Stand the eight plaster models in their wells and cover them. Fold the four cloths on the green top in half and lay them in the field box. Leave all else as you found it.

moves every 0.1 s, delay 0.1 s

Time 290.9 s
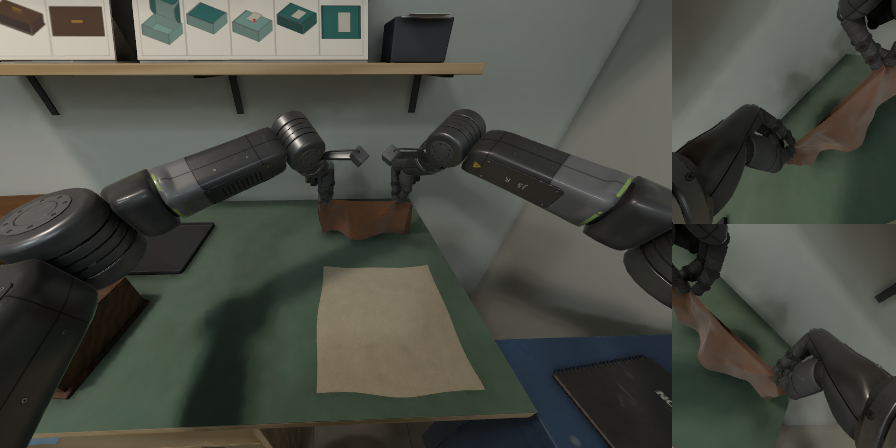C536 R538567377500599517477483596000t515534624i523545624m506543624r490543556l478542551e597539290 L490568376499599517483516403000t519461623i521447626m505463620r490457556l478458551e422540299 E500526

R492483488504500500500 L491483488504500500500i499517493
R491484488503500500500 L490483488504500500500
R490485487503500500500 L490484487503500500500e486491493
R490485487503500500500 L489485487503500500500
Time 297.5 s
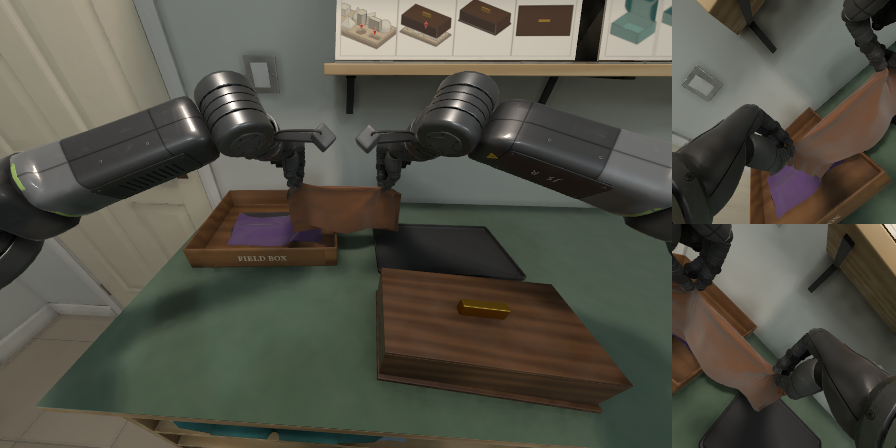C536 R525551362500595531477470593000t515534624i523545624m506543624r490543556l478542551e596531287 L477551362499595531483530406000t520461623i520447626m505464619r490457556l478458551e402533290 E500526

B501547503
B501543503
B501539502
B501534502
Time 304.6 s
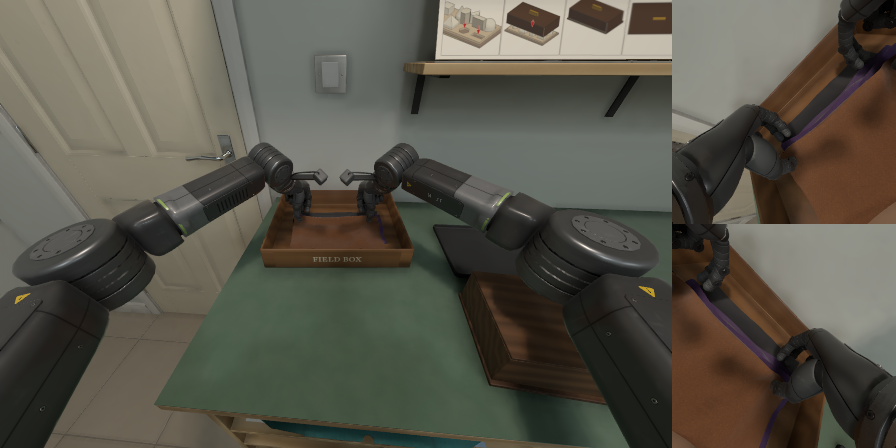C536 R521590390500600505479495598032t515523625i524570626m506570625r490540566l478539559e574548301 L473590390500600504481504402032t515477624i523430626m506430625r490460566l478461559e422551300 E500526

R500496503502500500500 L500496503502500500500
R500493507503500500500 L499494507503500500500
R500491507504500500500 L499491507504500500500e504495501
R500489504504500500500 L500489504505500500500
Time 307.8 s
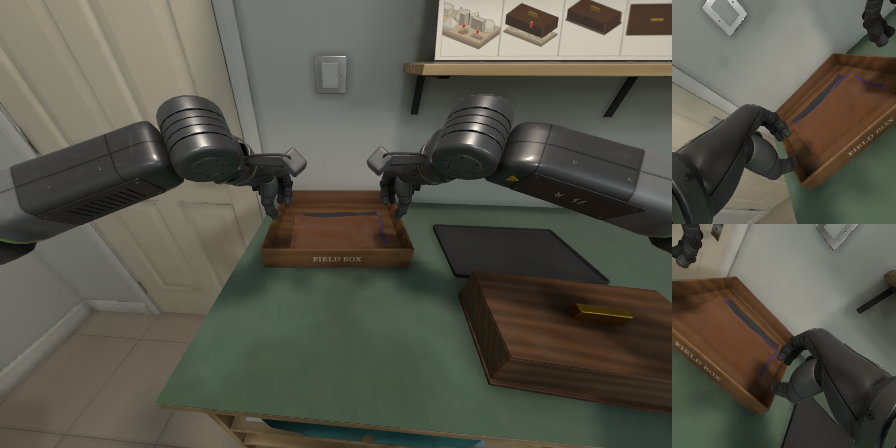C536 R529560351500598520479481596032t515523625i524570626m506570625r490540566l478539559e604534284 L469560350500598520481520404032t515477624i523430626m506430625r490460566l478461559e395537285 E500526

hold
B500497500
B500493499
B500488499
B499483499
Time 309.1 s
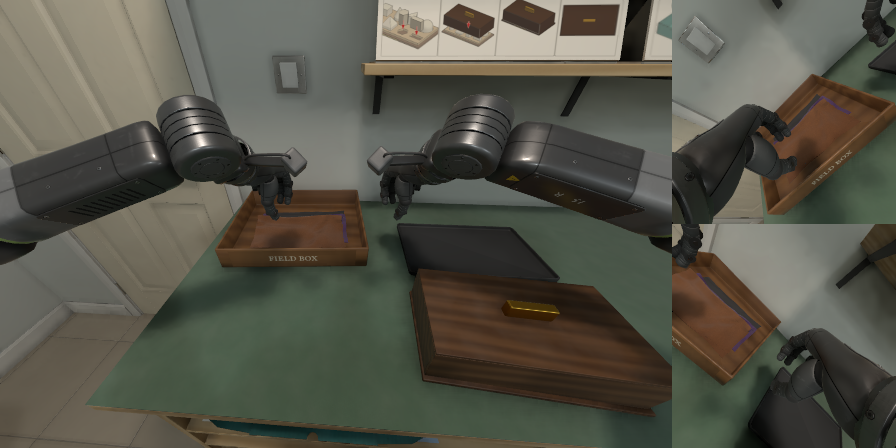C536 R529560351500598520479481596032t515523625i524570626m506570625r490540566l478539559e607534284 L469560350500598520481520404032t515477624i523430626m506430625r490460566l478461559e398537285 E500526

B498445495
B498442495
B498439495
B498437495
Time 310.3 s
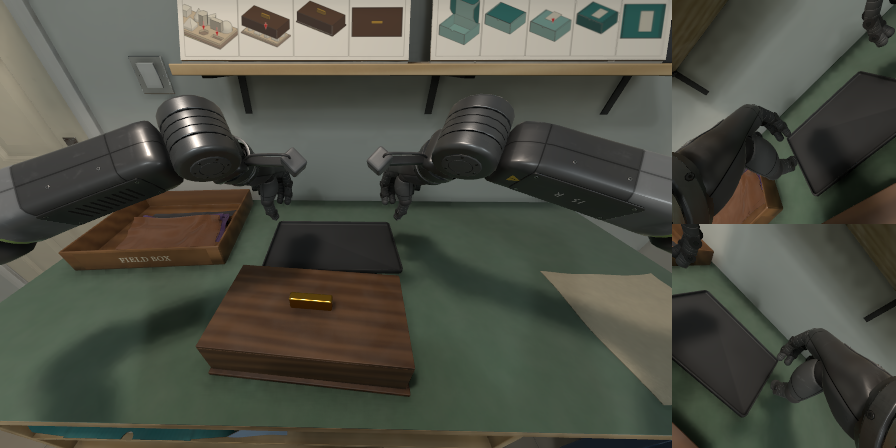C536 R529560351500598520479481596032t515523625i524570626m506570625r490540566l478539559e608534284 L469560350500598520481520404032t515477624i523430626m506430625r490460566l478461559e399537285 E500526

B497428494
B497429495
B498430495
B498430494
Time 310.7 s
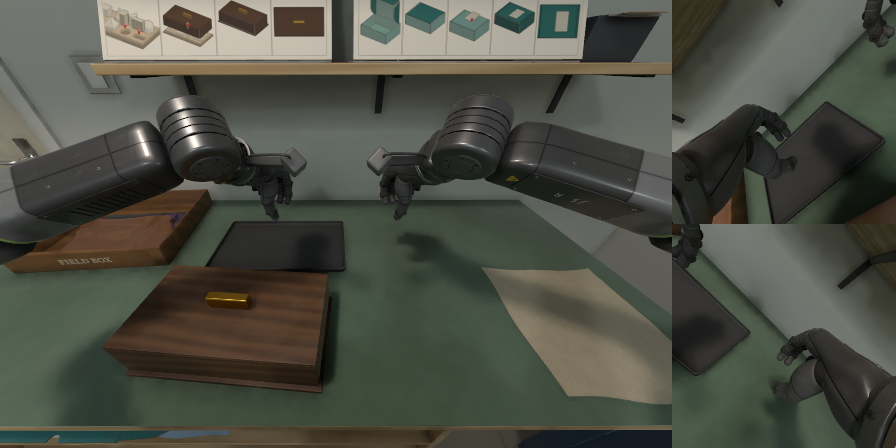C536 R529560351500598520479481596032t515523625i524570626m506570625r490540566l478539559e608534284 L469560350500598520481520404032t515477624i523430626m506430625r490460566l478461559e398537285 E500526

B497432494
B497434495
B498436495
B498439495
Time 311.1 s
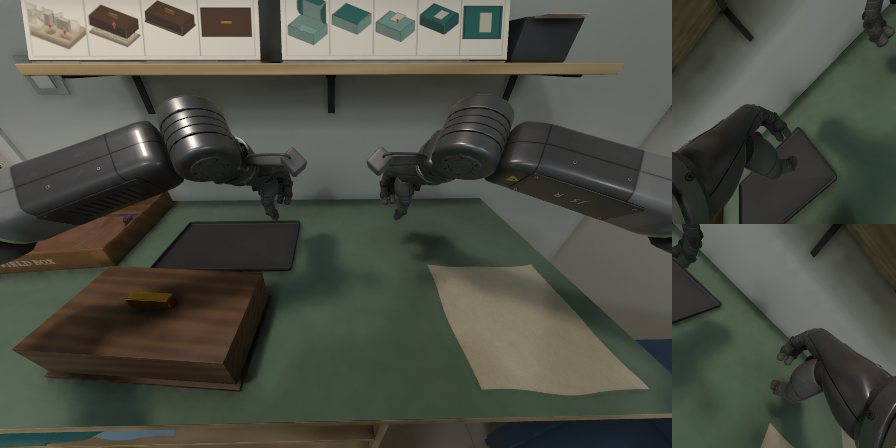C536 R529560351500598520479481596032t515523625i524570626m506570625r490540566l478539559e607534284 L469560350500598520481520404032t515477624i523430626m506430625r490460566l478461559e398537285 E500526

B498442496
B498445496
B499449496
B499452496
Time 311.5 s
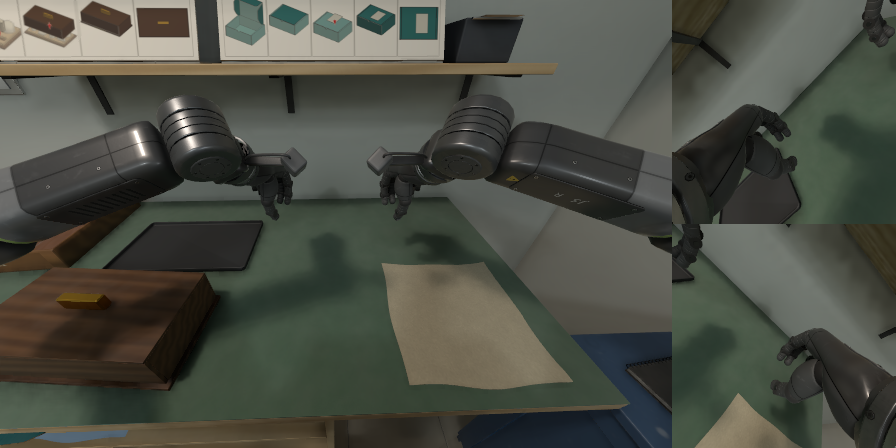C536 R529560351500598520479481596032t515523625i524570626m506570625r490540566l478539559e606534284 L469560350500598520481520404032t515477624i523430626m506430625r490460566l478461559e397537285 E500526

B498456497
B498461497
B499464497
B499468497
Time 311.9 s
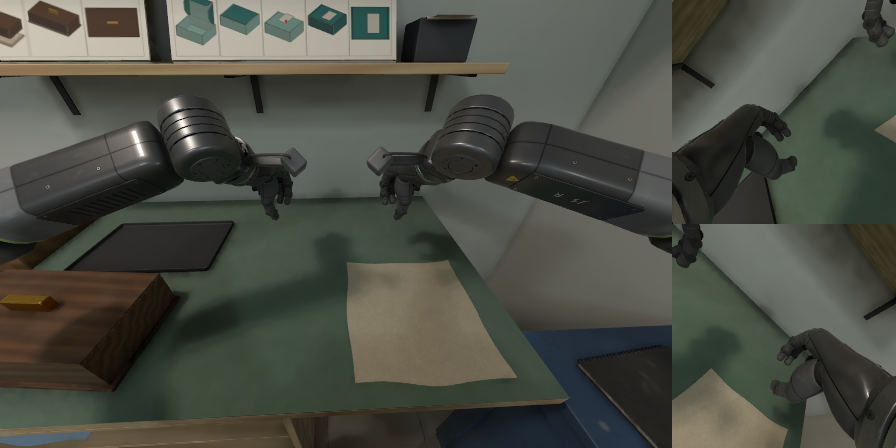C536 R529560351500598520479481596032t515523625i524570626m506570625r490540566l478539559e606534284 L469560350500598520481520404032t515477624i523430626m506430625r490460566l478461559e396537285 E500526

B499473498
B499478498
B500483499
B500488499
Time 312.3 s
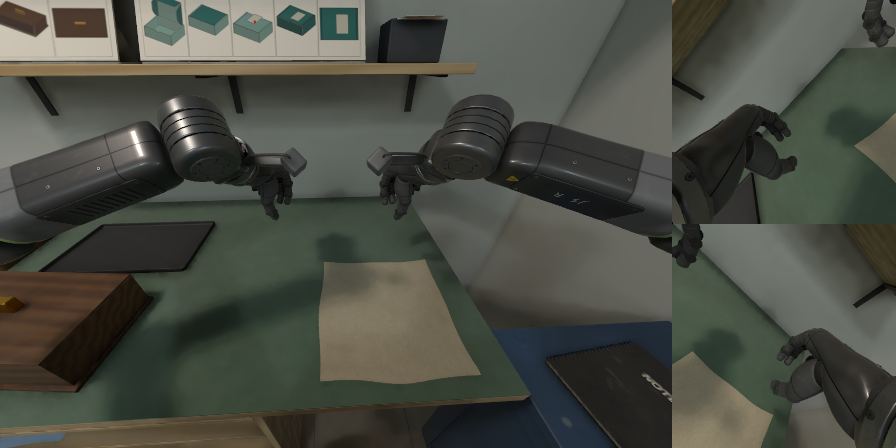C536 R529560351500598520479481596032t515523625i524570626m506570625r490540566l478539559e604534284 L468560350500598520481520404032t515477624i523430626m506430625r490460566l478461559e395537285 E500526

B500492500
hold
hold
hold
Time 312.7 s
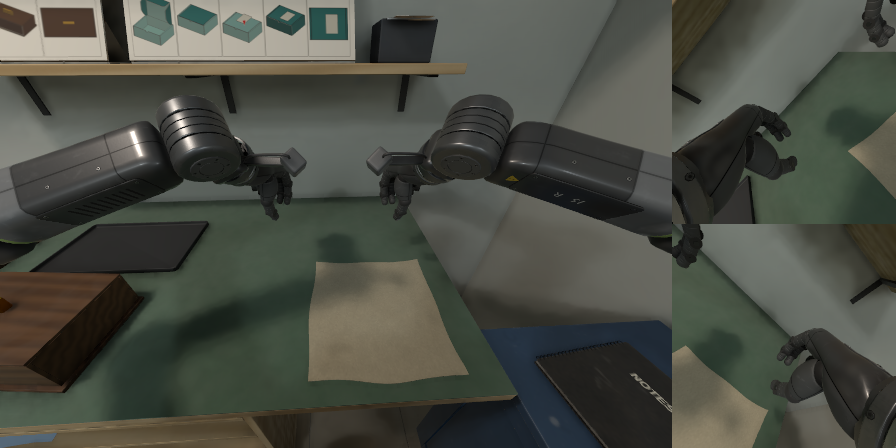C536 R529560351500598520479481596032t515523625i524570626m506570625r490540566l478539559e604534284 L469560350500598520481520404032t515477624i523430626m506430625r490460566l478461559e394537285 E500526

hold
hold
R501499498 L501499498
R503501495t500495500i500505500m500505500 L505501495t500505500i500495500m500495500
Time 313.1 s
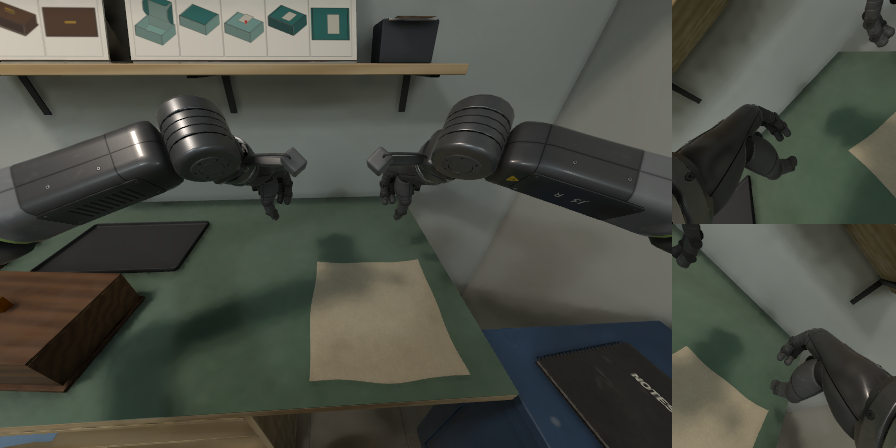C536 R529560351500598520479481596032t515523625i524570626m506570625r490540566l478539559e604534284 L469560350500598520481520404032t515477624i523430626m506430625r490460566l478461559e395537285 E500526

R505503490499499501500 L508502492499499499500
R507505487498498501500 L512504489498499499500
R508506485498498501500 L514505487498499500500
R508508484497499501500 L515507485498499500500
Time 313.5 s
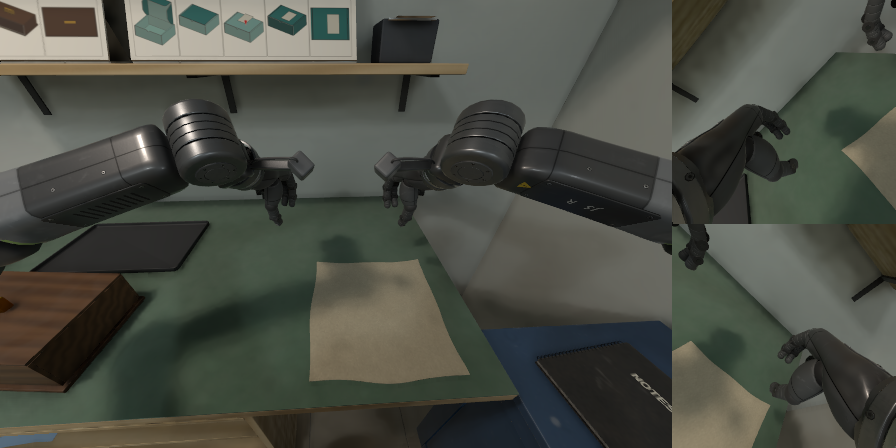C536 R531562347499598518478482596041t515519625i524575626m506575625r490540566l478539559e608535281 L473562347501598518482518403041t515481624i523425626m506425625r490460566l478461559e397537287 E500526

R509509483497499501500 L516509484498499499500
R509511482497499500500 L516511484497499499500
R509512481497499500500 L517512483497499499500
R509514481497499500500 L517513482497499500500
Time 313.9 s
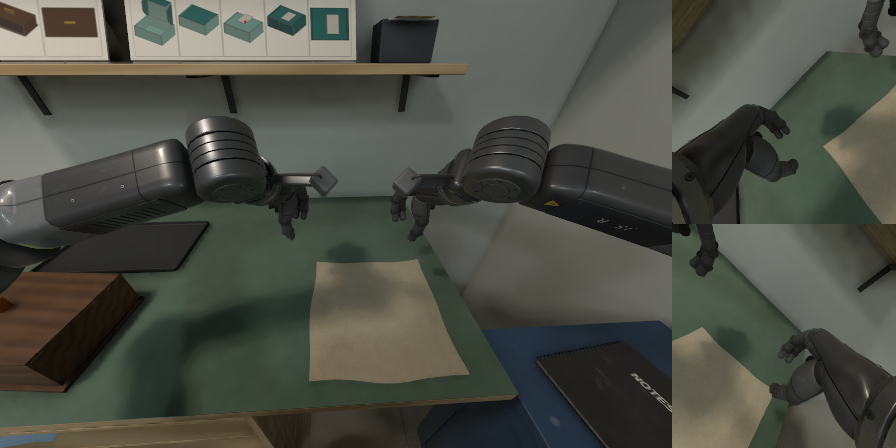C536 R535566340498599514476486596042t515519625i524575626m506575625r490540566l478539559e614538277 L480566341501599515484515402042t515482624i523425626m506425625r490460566l478461559e401538290 E500526

R509515481497499500500 L517515481497499500500
R509517482496499500500 L516516481497500499500e511501506
R509519482496500500500 L515518481496500499500
R508520482497500499500 L514519481496500500500
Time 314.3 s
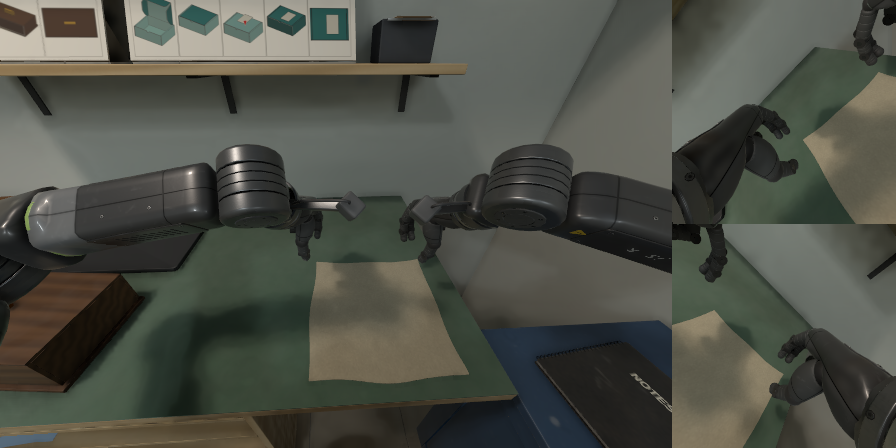C536 R539574332497600509475491596042t515519625i524575626m506575625r490540566l478539559e619542272 L487573333502599510485511402042t515482624i523425626m506425625r490460566l478461559e405539293 E500526

R508520483497500499500 L514521481497500501500
R506520486497500499500 L512521483497500501500
R504520488498500499500 L508521485497500500500
R501520490498500499500 L504521488497500500500
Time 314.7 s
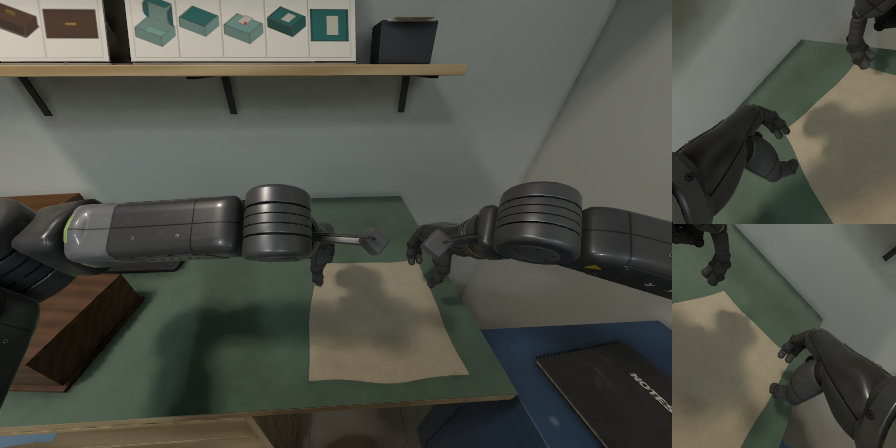C536 R542583326499600505475495597042t515519625i524575626m506575625r490540566l478539559e622546268 L493583325501600505485505401042t515482624i523425626m506425625r490460566l478461559e410543296 E500526

R500519492498500499500 L502520491
R499518494498500499500 L501520492498500501500
R498516495498500500500 L501518494498500500500e502507502
R498513495e500502500 L500515495498500500500
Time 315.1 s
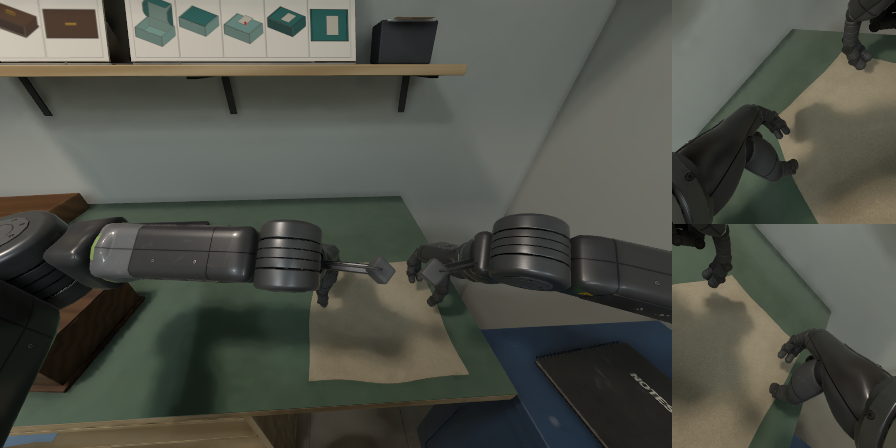C536 R543592323500600502475498597042t515519625i524575626m506575625r490540566l478539559e622549268 L494592322500600502485502401042t515482624i523425626m506425625r490460566l478461559e411547297 E500526

R498511496 L499512497
R498505498 L500507498
hold
hold
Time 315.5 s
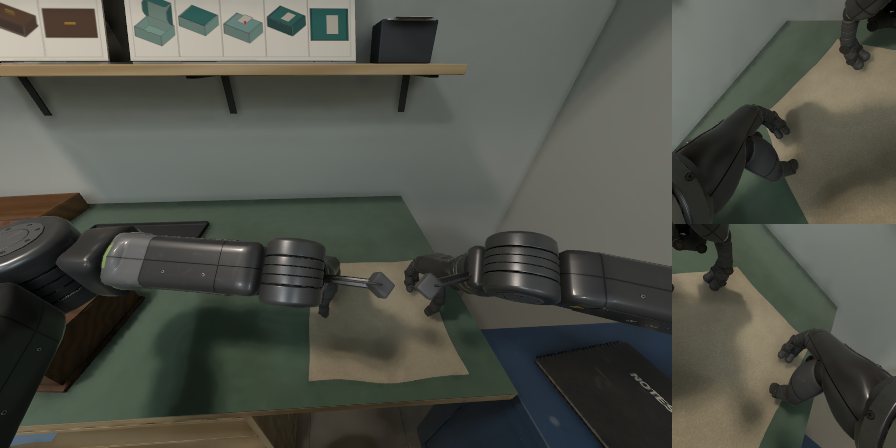C536 R542596322499600501475499597042t515519625i524575626m506575625r490540566l478539559e623550268 L494597321500600501485501401042t515482624i523425626m506425625r490460566l478461559e411548297 E500526

hold
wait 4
R498500500 L499500499
R498503500 L499503499
R499505499 L499506499
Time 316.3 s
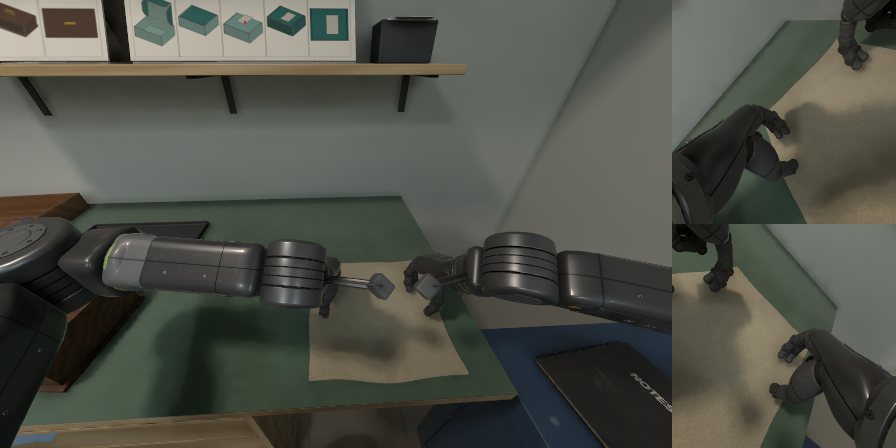C536 R542597322499600501475499597042t515519625i524575626m506575625r490540566l478539559e622550268 L494597321500600501485501401042t515482624i523425626m506425625r490460566l478461559e411549297 E500526

R500506499 L499506499
R500505499 L499505499
R500506499 L499506499
Rt500499500 L499505499
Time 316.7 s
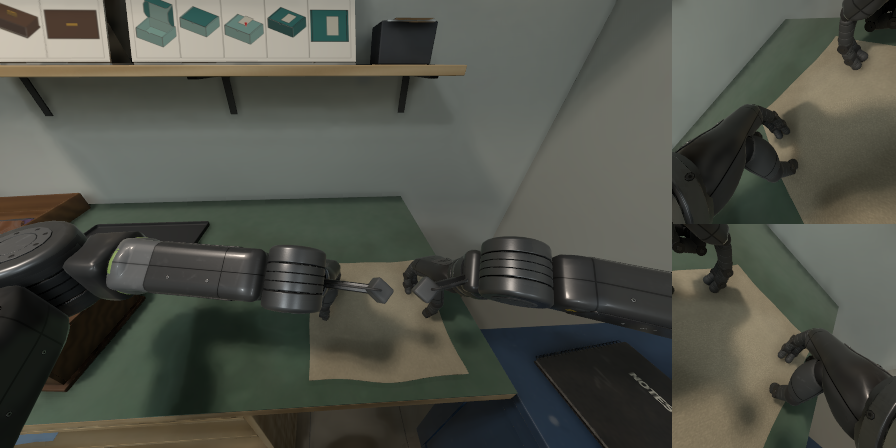C536 R542598322499600501475498597041t515519625i524575626m506575625r490540566l478539559e623551269 L494599321500600501485501401041t514481624i523425626m506425625r490460566l478461559e411550298 E500526

R500504500 L499504500
Rt500499500
R500503499 L499503499t501501501
R500502499500500499500 L499503499
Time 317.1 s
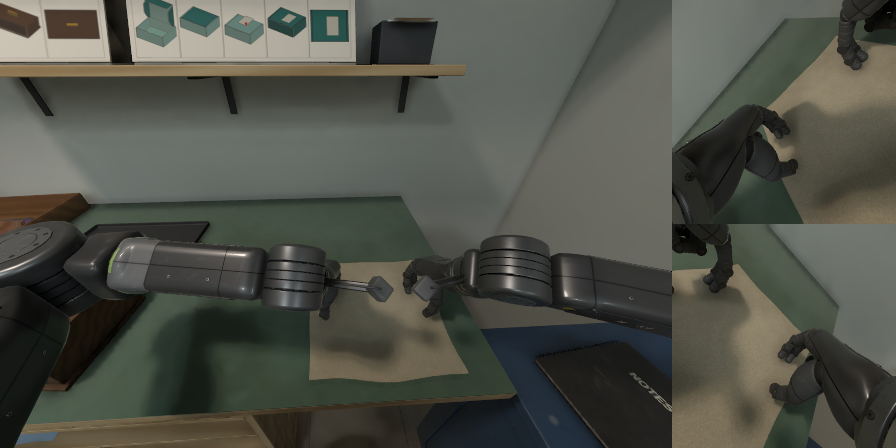C536 R542598322499600501475499597042t515518624i524575626m506575625r490540566l478539559e622551269 L494599321500600500485500401041t514481624i523425626m506425625r490460566l478461559e411550298 E500526

L499502499
Lt502501500
hold
R500502499500500500500
Lt502502500
Ri500501499 L499502499500500500500
hold
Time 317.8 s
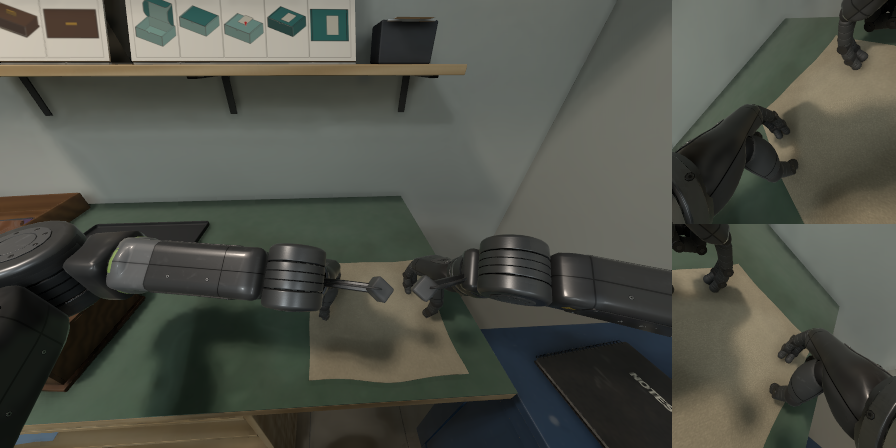C536 R542598322500600501475499597042t515518624i524575625m506575625r490540566l478539559e622550269 L494598321500600500485500401042t515482624i523425626m506425625r490460566l478461559e411550298 E500526

Rm500501500
Rt500505500i500496500m500495500 Lt501496500i500505500m500505500
Ri500497501 Lt500496500
Ri500496501 Li500506500m500505500
Rt500505500i500496500m500495500 Lt500495500i500506500m500505500
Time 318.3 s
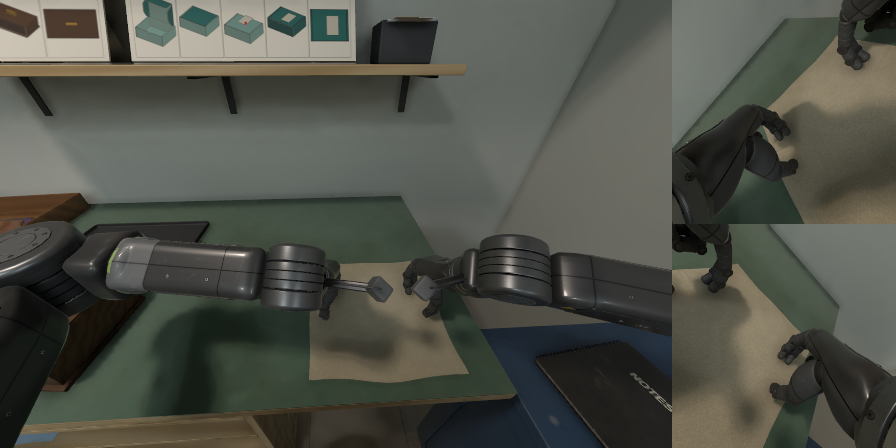C536 R542598322500600500475500597038t515519625i524573625m506571625r490540566l478539559e622550269 L494598321500600500485500401037t515481624i524428626m506429625r490460566l478461559e411550298 E500526

Rt500505500i500495500m500495500 Li500506500m500505500
Rt500502500i500494500m500495500 L499503499t500495500i500507499m500505500
Rt500501500i500495500m500495500 L499503499t500495500i500508499m500505500
Ri500494500m500495500 Li500508499m500505500
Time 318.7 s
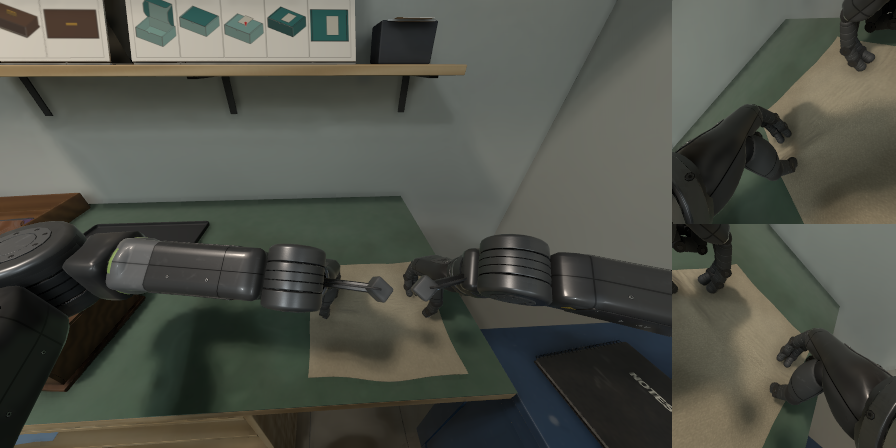C536 R542598322500600501475499597032t515519625i524568626m506565625r490540566l478539559e622550269 L494598321500600500485500401028t514478624i524434625m506435625r490460566l478461559e411550298 E500526

Ri500494500m500495500 Lt501495500i500505500m500505500
Ri500494500m500495500 Lt501494500i500504500m500505500
R500503499i500493500m500495500 L499502500t501497500i500504500m500506500
Ri499492499m500495500 Lt501499500i500505500m500506500
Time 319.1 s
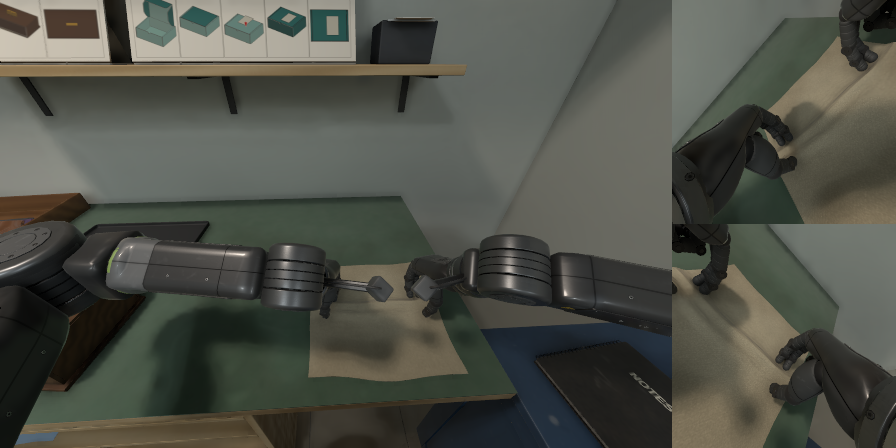C536 R542598323500600501475499597028t515519625i524564626m506559625r490540566l478539559e622550269 L494598321500600500485500401022t514477625i524440625m507440626r490460566l478461559e411550298 E500526

Ri499497499m500495500 Li500505500m500506499
Rm500495500 Li500505500m500506499
Rm500495500 Li500506500m500506499
Rm500494500 Li500506500m499506500
